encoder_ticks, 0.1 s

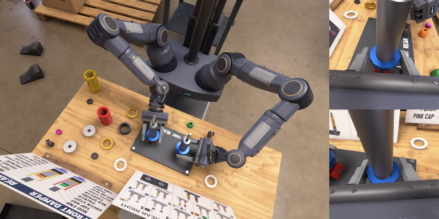R joints 5 50 38 122 -147 58 120, 530 1 65, 86 25 -46, 28 -96 0, 61. L joints 39 46 35 90 23 57 -112, 515 137 66, 7 -89 -45, -100 -8 1, 62. Torso joints 374. Base. Camera 799 99 916, -45 -11 -89, -39 92 8
2107,2618,2486,3441,374,2711,3416,61,2488,2571,2441,3078,2305,2693,774,62,374,0,0,2048

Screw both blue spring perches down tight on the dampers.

2091,2630,2485,3422,386,2717,3408,61,2529,2541,2464,3153,2354,2598,757,71,374,0,0,2048
